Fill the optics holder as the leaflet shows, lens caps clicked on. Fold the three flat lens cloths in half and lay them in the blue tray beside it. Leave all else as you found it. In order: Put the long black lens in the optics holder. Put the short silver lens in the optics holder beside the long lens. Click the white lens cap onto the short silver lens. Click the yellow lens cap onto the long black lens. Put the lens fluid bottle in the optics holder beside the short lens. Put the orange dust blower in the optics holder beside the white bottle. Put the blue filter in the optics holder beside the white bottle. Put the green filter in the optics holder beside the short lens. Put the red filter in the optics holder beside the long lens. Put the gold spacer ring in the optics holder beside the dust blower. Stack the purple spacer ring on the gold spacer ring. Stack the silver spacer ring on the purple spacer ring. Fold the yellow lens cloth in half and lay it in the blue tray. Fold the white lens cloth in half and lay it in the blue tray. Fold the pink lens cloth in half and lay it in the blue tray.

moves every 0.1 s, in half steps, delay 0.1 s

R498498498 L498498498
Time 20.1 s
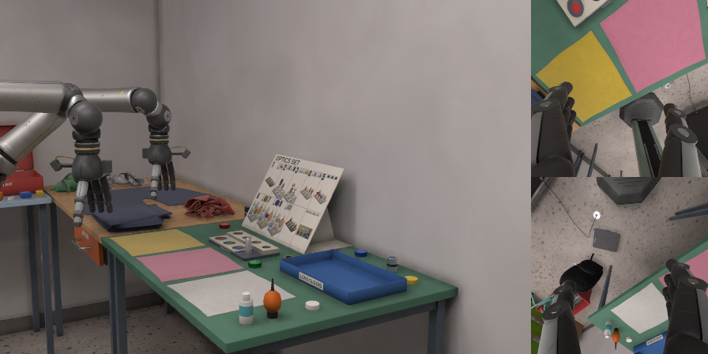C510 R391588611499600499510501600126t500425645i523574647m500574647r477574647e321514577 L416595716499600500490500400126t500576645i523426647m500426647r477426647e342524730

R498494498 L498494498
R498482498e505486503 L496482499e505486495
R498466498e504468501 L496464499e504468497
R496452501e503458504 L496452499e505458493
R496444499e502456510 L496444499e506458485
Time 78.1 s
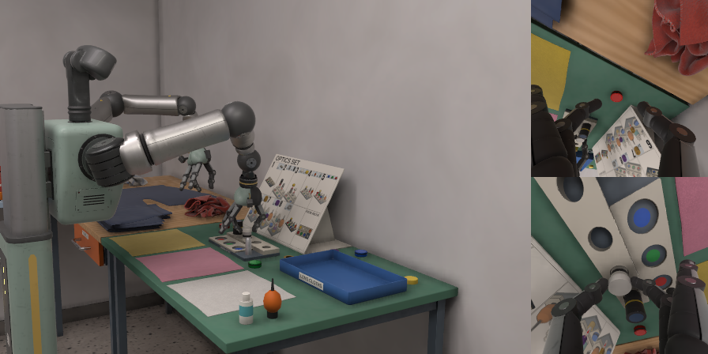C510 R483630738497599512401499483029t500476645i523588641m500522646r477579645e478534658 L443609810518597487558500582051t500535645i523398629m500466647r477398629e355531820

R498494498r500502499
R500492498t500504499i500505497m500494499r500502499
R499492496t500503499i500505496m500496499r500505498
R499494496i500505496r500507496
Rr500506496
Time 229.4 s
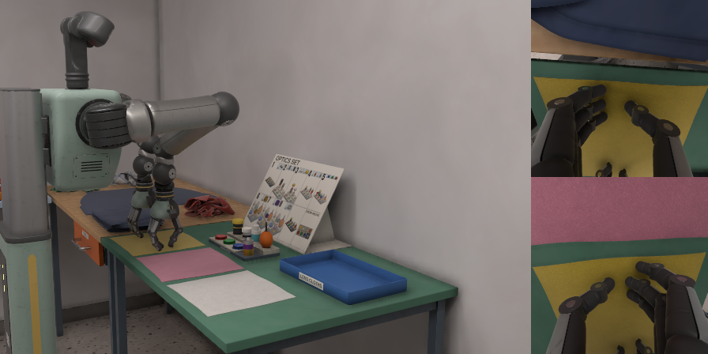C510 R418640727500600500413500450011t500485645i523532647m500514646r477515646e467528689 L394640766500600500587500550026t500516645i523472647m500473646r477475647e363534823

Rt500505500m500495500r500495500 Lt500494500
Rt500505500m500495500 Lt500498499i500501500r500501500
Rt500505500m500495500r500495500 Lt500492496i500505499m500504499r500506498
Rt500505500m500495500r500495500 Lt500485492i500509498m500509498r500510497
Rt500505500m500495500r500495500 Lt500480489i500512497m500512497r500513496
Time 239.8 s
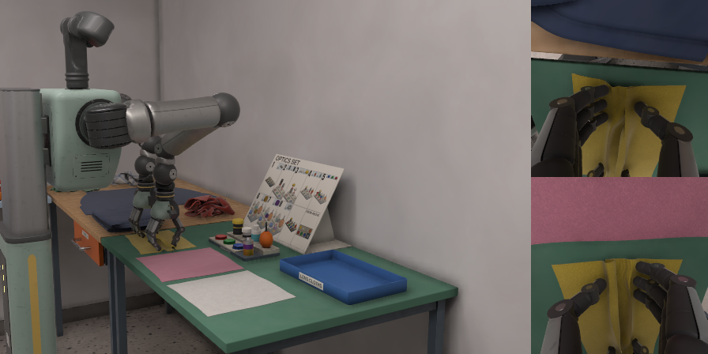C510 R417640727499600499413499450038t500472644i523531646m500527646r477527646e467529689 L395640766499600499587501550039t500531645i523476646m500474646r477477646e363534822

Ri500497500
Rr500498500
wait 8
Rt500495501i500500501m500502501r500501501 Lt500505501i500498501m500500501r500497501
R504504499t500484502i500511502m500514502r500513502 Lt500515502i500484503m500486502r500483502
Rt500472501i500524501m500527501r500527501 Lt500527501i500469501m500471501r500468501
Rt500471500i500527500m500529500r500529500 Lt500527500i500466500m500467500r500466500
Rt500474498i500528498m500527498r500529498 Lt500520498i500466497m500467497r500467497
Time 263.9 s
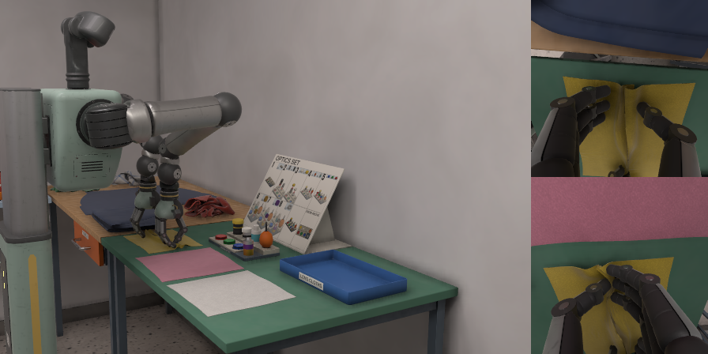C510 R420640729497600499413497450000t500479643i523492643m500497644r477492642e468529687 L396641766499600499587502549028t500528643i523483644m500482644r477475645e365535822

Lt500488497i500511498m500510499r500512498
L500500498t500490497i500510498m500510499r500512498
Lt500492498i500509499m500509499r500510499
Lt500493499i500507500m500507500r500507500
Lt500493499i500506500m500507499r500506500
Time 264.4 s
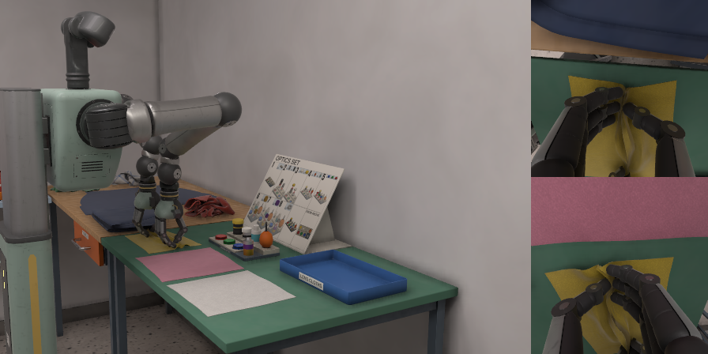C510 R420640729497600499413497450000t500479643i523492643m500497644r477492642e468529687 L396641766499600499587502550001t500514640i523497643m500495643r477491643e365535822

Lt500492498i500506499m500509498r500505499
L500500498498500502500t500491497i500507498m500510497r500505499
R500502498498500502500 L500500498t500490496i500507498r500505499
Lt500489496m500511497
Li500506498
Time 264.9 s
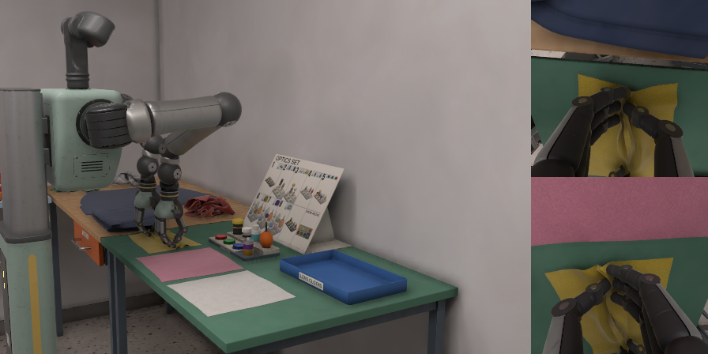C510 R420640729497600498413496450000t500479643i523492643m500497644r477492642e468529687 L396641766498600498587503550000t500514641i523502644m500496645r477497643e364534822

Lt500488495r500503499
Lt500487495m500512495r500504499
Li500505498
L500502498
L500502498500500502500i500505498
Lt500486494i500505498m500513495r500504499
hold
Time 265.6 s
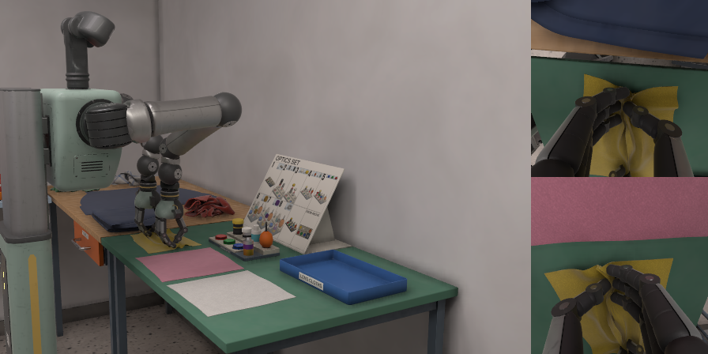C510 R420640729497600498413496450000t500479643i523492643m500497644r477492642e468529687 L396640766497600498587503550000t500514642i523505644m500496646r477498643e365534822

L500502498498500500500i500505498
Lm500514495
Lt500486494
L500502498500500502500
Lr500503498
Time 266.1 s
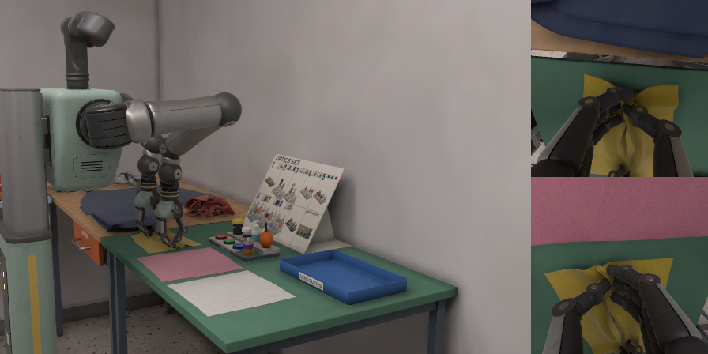C510 R420640729497600498413496450000t500479643i523492643m500497644r477492642e468529687 L396640766497600498587504549000t500514642i523509642m500496647r477500644e365534822

hold
hold
Lr500503499
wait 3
Lt500485493
hold
hold
R499500496 L498502498
R499496496 L498498498
R500492498 L500494498m500515494
R500488498t500512495 L502488498
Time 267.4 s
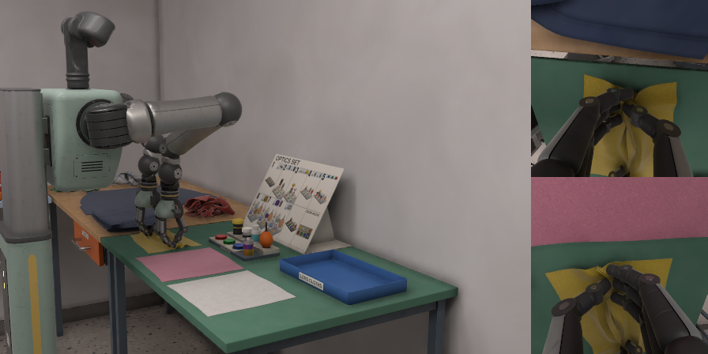C510 R420640728496600498413496450000t500479643i523491643m500497645r477492642e469528687 L396640766496600498587505550000t500513642i523509642m500495648r477500643e365534822

R500484498 L502482498r500504498
R499480496 L500480498
R499480496 L500480498
R499482496 L502480498
R501480496 L504478497
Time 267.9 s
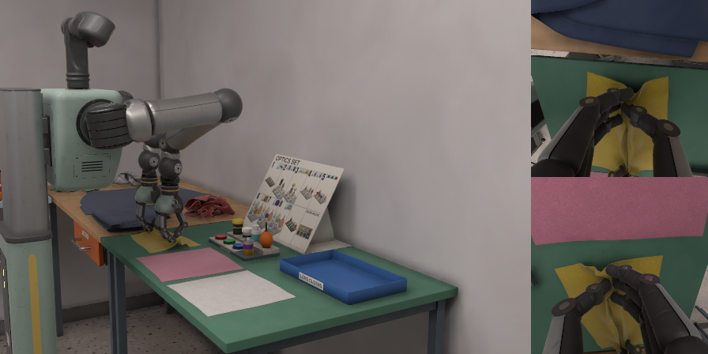C510 R420635728496600498413496450000t500480642i523491642m500497645r477492642e469525686 L397635766496600498587505549000t500512642i523509642m500495648r477500643e364531822

R503476495 L506476497
R505474495 L509474494
R509474492 L511472494e509476494
R510472490 L513470494
R512470490 L515470493
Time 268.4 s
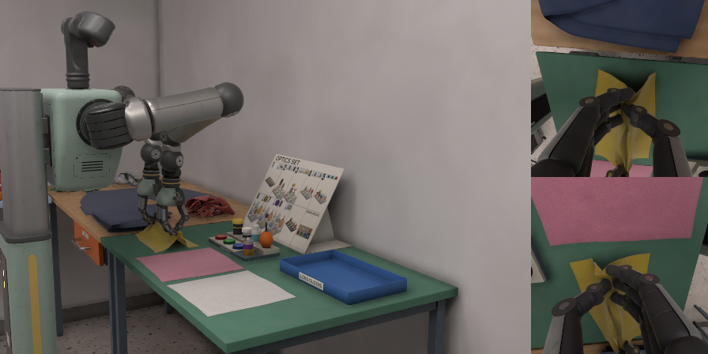C510 R422628727496600498413496450000t500480642i523491642m500497645r477492642e470520683 L399628765496600498587505549000t500512642i523510642m500495648r477501643e365525821

R512468488 L515470491
R512468488 L517468491
R516468487 L520468488500500498500
R518470485 L522470488
R521470482502500498500 L526470487502500498500
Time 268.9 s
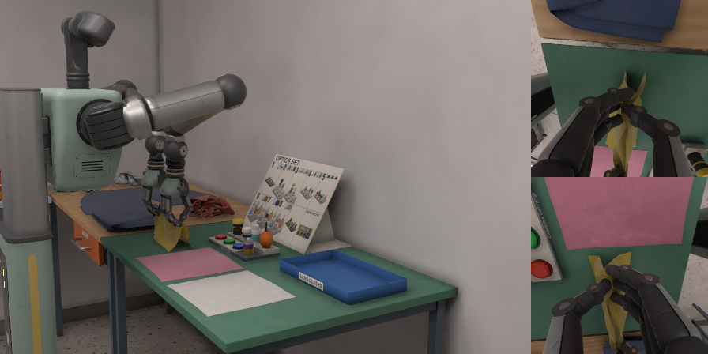C510 R426620724496600498413496450000t500480642i523491642m500497645r477492642e472514676 L405620763497600498587504549000t500512642i523510642m500495648r477501643e368520819

R523470482 L528470485e525464481
R525470479502500498500e505472469 L530470483502500498500e527452477
R527472477501500496500 L529470481503500495500e525464479
R528474477 L529472481e527478479
R529474479502500498500 L531474480e525482481
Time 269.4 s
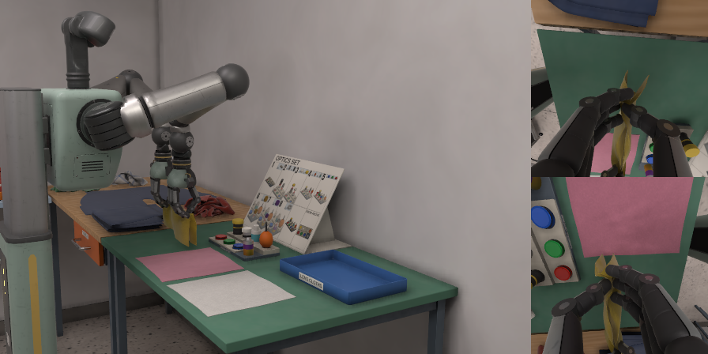C510 R434613719499600500413499450000t500480642i523491642m500497645r477492642e474508667 L413613759499600500587501549000t500512642i523510642m500495648r477501643e374511814

R531476478 L535476480e529484479
R530480476 L535482480500498498500e527488481
R528482477 L533484480
R525486479 L528486483
R518492485 L518490487
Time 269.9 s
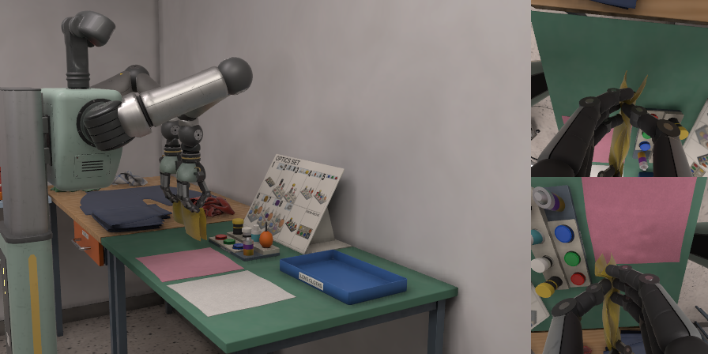C510 R442607714500600500413500450000t500480642i523491642m500497645r477492642e477504656 L422608755500600499587500550000t500512642i523510642m500495648r477501643e381508809

R510494490 L511494492
L504496497
hold
hold
hold
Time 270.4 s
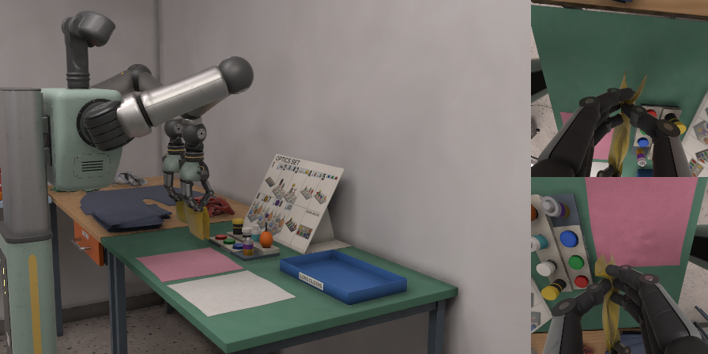C510 R443607713500600500413500450000t500480642i523491642m500497645r477492642e477504654 L424607754500600499587500550000t500512642i523510642m500495648r477501643e383507808

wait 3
B500500498
B497501489
B493503473
L497498496502500500500 B488504456
B485505443
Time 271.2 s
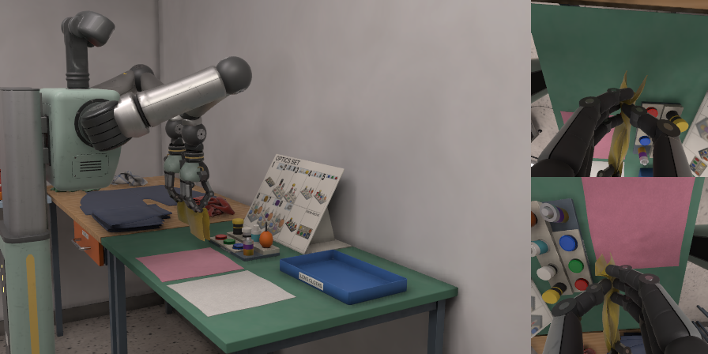C510 R443607708500600500411500455000t500480642i523491642m500497645r477492642e472504644 L426607750500600499589500545000t500512642i523510642m500495648r477501643e390507805

B484506438
B483507435
Rt500511496 B485506442
B488505452
B492503466
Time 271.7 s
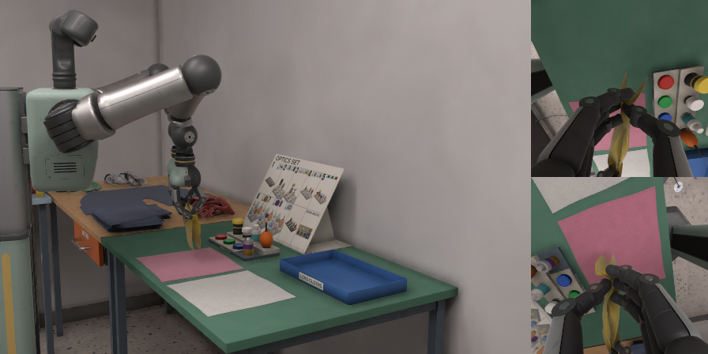C510 R438607686500600500403500476000t500480642i523491642m500497645r477492642e452504618 L431607730500600500597500524000t500512642i523510642m500495648r477501643e408507793

B496501483
B500500488
B503498476
B505496460
B506496453
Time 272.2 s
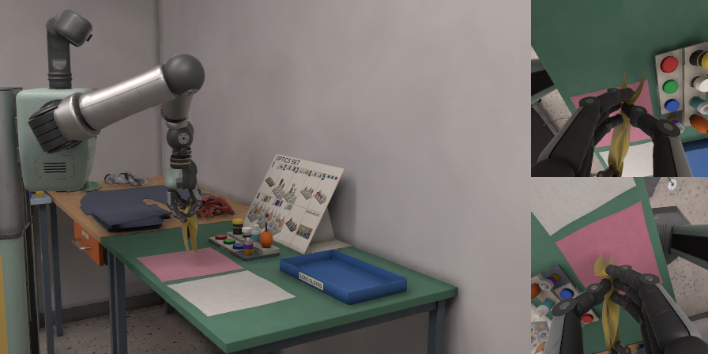C510 R438607677500600500401500485000t500480642i523491642m500498645r477492642e446504608 L434607722500600500599500515000t500512642i523510642m500495648r477501643e419507786

R499498492 B506496457
B504497471
hold
Rr500498499
hold
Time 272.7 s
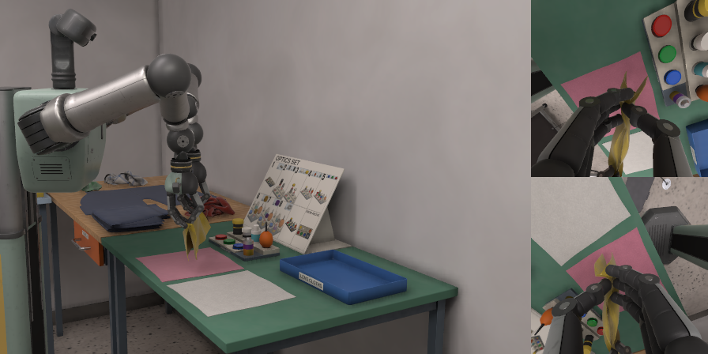C510 R439607665500600501400500496000t500480642i523491642m500498645r477492642e441504597 L441607710500600500600500504000t500512642i523510642m500495648r477501643e430507777

hold
hold
hold
hold
hold
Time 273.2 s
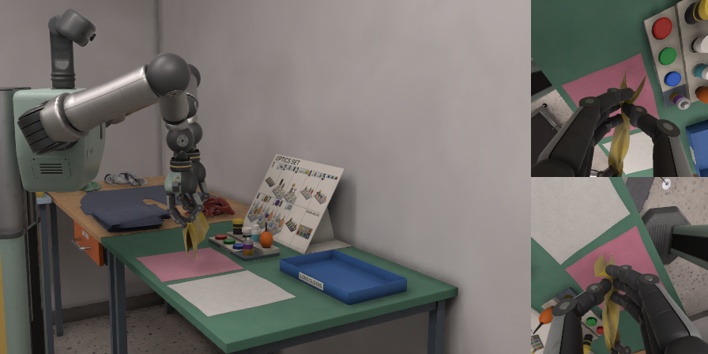C510 R439607665500600500400500496000t500480642i523491642m500498645r477492642e441504598 L441607710500600500600500504000t500512642i523510642m500495648r477501643e430507777

L496498501
hold
hold
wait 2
R522498476500498498500 L518498477499498496500
R548496451499494496500 L537496453499494494500
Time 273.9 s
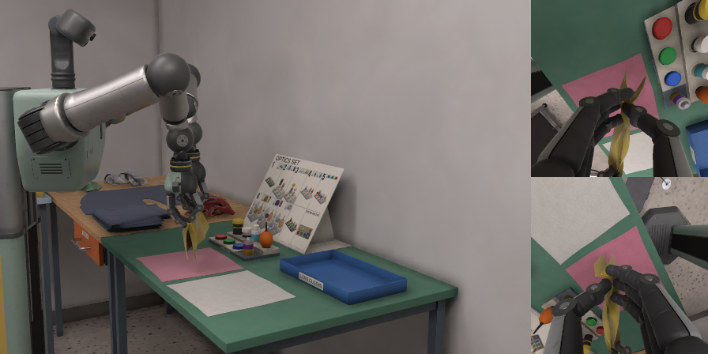C510 R440607665500600500400500496000t500480642i523491642m500498645r477492642e441504596 L441607710500600500600500504000t500512642i523510642m500495648r477501643e431507776

R559496439501492496500 L544494440499492494500
R558496437501492496500 L544494440499492492500
R557496442501492494500 L543496442499490492500
R555496444499490494500 L543496444497490492500
R556494446499490494500e480496465 L541494446497490492500
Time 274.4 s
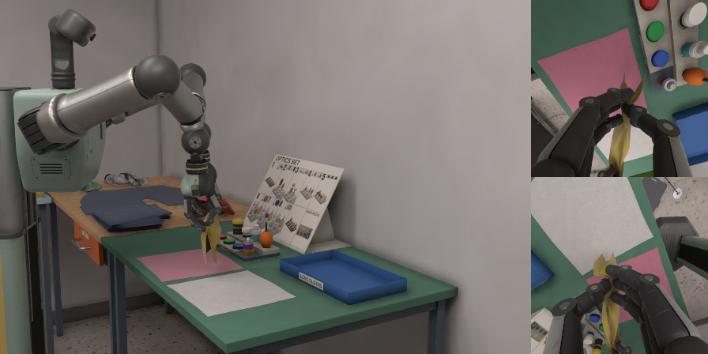C510 R456606649504600501401504488000t500480642i523491642m500498645r477492642e436505581 L454606694506600499599494512000t500512642i523510642m500495648r477501643e437508761

R557494443499492494500 L543494446497490492500
R557496443499492494500 L543496444499492492500e513498443
R557496443501492494500 L543496444498492490500e510498441
R560496447501490494500 L546494447496490490500e507502448
R561496455499490492500 L547494453497490492500
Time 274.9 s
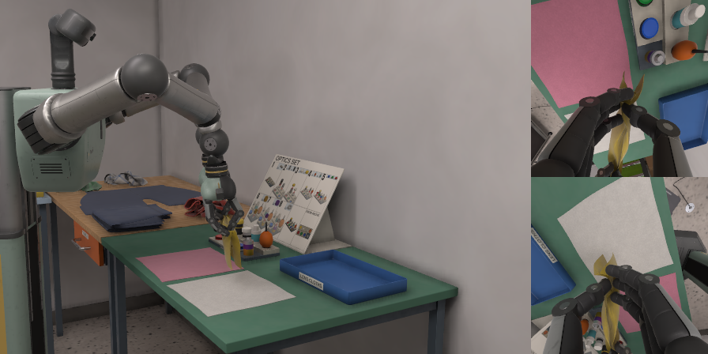C510 R473605634508600502403509479000t500480642i523491642m500498645r477492642e431506573 L467606679513599498597487521000t500512642i523510642m500495648r477501643e440508746

R567496466498490490500 L551496465496490490500
R574496471500490490500 L556496470494488489500
R575498477500490488500 L557496478494488489500
R578498483500488486500 L559496480496488490500
R579498484500488486500e515506518 L560498482496490490500
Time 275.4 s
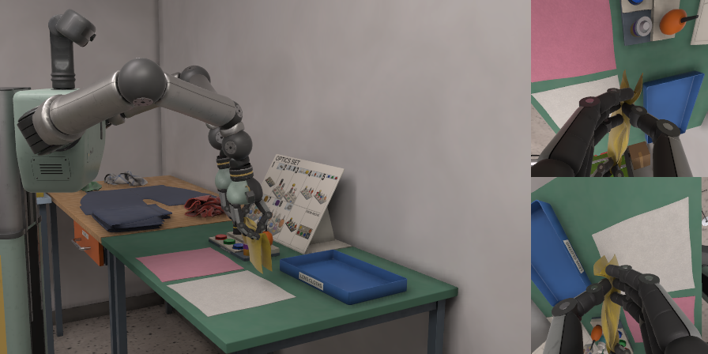C510 R493605625517598504406517469000t500480642i523491642m500498645r477492642e432508573 L482605669522598496593481531000t500512642i523510642m500495648r477501643e442510736

R579496484500490486500e516504520 L560498482494490489500
R579496484499490484500e515510518 L560496482494488489500
R579498486499490484500e518514521 L560496484494488489500
R577498489500490486500 L560498486494490489500
R574498493500490486500 L559498492494490489500
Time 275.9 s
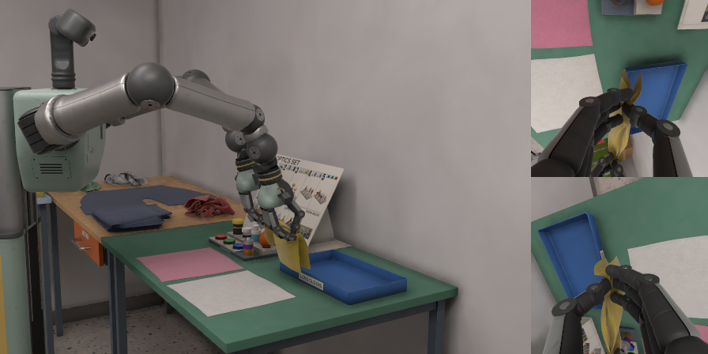C510 R516605621528596506413528460000t500480642i523491642m500498645r477492642e436510578 L499605663530595495587474542000t500512642i523510642m500495648r477500643e442514728

R569498502499492484500 L557498502494492491500
R563498510499496484500 L552498509496496490500
R560498518501498484500 L552500517496496490500
R556500521501498484500 L550500522496496490500
R556498521501498484500 L551500524499498492500
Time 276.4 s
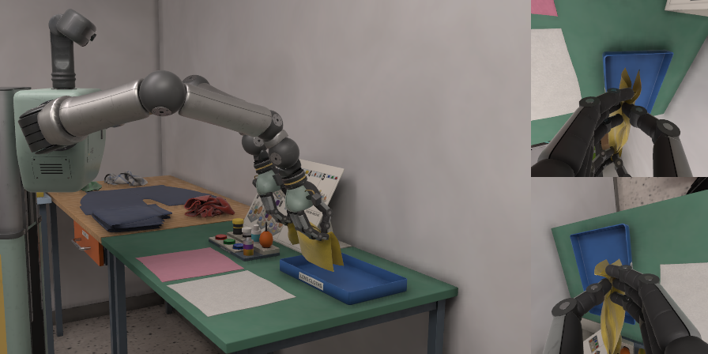C510 R535605624540591509420540455000t500480642i523491642m500498645r477492642e441515586 L515605664538592493582470548000t500512642i523510642m500495648r477500643e443518725

R556498521501498484500 L548502522499498492500
R556500521501498484500 L548502522496498490500
R554500521502498486500 L549500524496498490500
R552502521502498486500 L549502526497498492500
R548504520502500486500 L543506523497498492500
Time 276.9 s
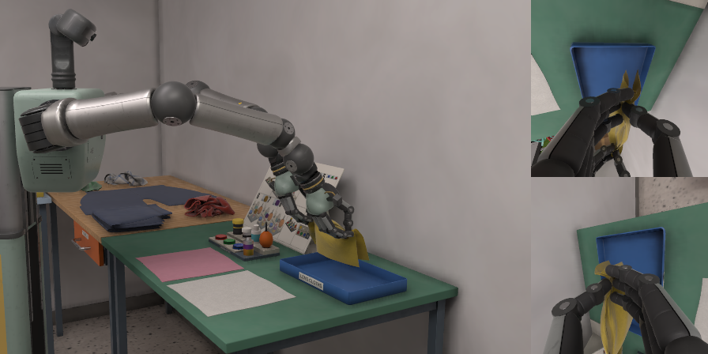C510 R551606630552585512427551454000t500480642i523491642m500498645r477491642e446522594 L530606669545589492579465550000t500512642i523510642m500495648r477500644e444522723

R540508520502500487500 L536510522499498492500
R533510517501500492500 L532514521
R529514513501500494500 L526518520499500496500
R525516516501500494500 L524520520499500496500
R521518515501500494500 L522522523499500496500
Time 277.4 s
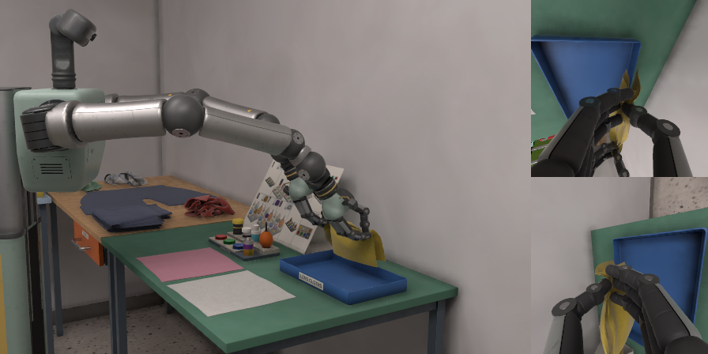C510 R562609634559580513432558454000t500480642i523491642m500498645r477491642e449530604 L540610673548587492577462551000t500512642i523510642m500495648r477500644e444529720

R521516515501502494500 L520520521499500496500
R518516513499502496500 L518520519499500496500
R516512509499500496500 L515516518
R510508508499500496500 L509512515
R503504504 L504504510500500498500
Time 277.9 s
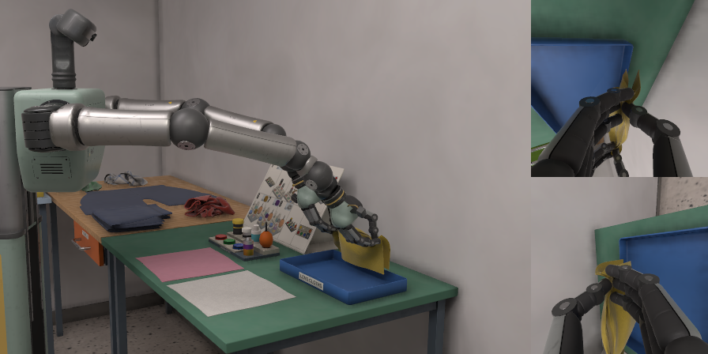C510 R568614638562578514434560454000t500480642i523491642m500498645r477491642e450537612 L546615677550586491576461551000t500512642i523510642m500495648r477500644e443535717

R500498502
L495500507
hold
hold
hold
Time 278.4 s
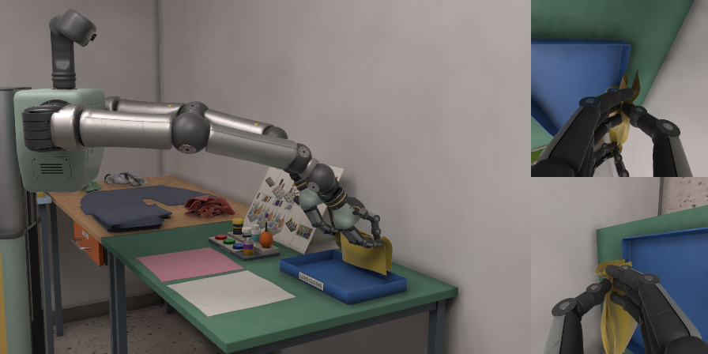C510 R569614639562577514435561455000t500480642i523491642m500498645r477491642e450538614 L547616677551586491576460551000t500512642i523510642m500495648r477500644e443536716

hold
L493496507
hold
hold
hold
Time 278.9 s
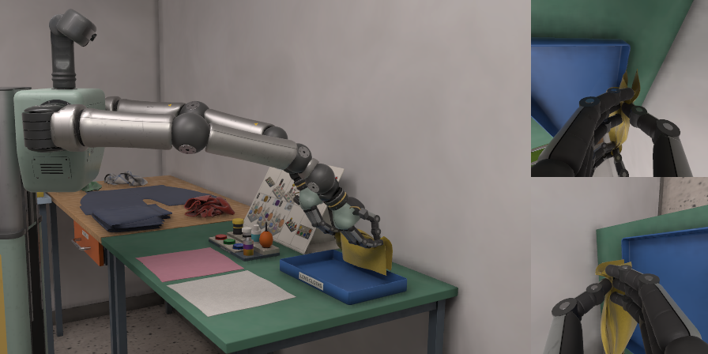C510 R569614639562577514435561455000t500480642i523491642m500498645r477491642e450538614 L547616677551586491576460551000t500512642i523510642m500495648r477500644e443536717

hold
hold
R491498497 L493500505
R485500494500500502500 L486500500
R478500490499500506500 L477502496501500504500
R474500488499500508500 L473502495
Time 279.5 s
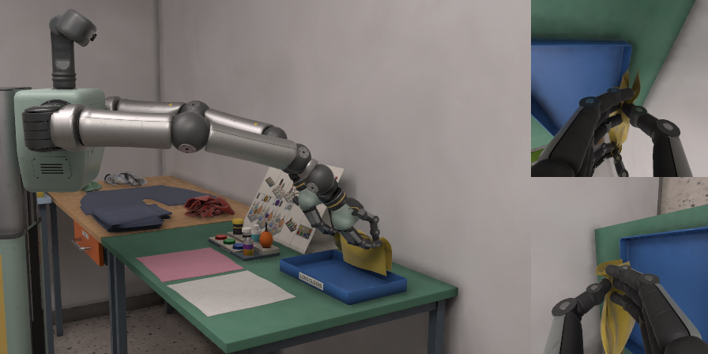C510 R567615638561578514434559454000t500480642i523491642m500498645r477491642e450537611 L545617676550586491576461551000t500512642i523510642m500495648r477500644e444535717

R474500488499502508500 L472504493501500504500
R476504488499502508500 L475506494501498504500
R476508490499500508500 L477510494501498504500
R478512490499500506500 L479514494501500504500
R480514489499500506500 L479518494501500504500
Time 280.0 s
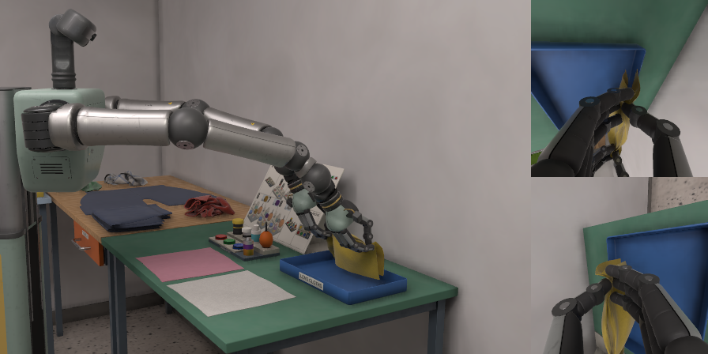C510 R562617635555582513430554454000t500480642i523491642m500498645r477491642e450535608 L540619674547588492577463551000t500512642i523510642m500495648r477500644e444535717

R482518491499500506500 L479520496501500504500
R483520493499500506500 L481520497501500504500
R483522493499500506500 L483520497501500504500
R483520493497500507500 L483518497501500504500
R483518495497500509500 L483516497501500504500
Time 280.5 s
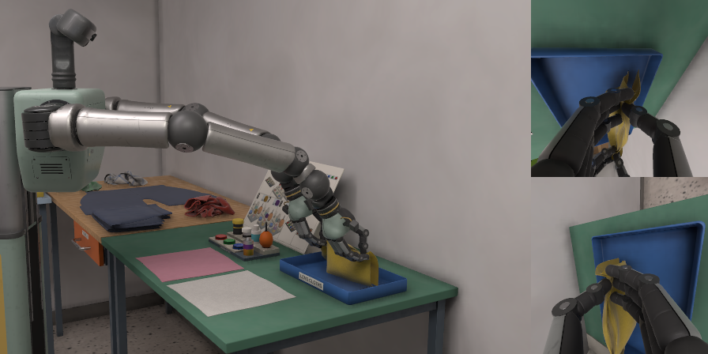C510 R558624632550586512427550453000t500480642i523491642m500498645r477491642e450537607 L536625671544590493579466551000t500512642i523510642m500495648r477500644e443538715

R485516494499500508500 L484516499501500504500
R485518493499502506500 L484516499501500504500
R483518493497502507500 L485514496503500504500
R483516493497500507500 L483514497503500504500
R485516494499500506500 L483514497501500504500
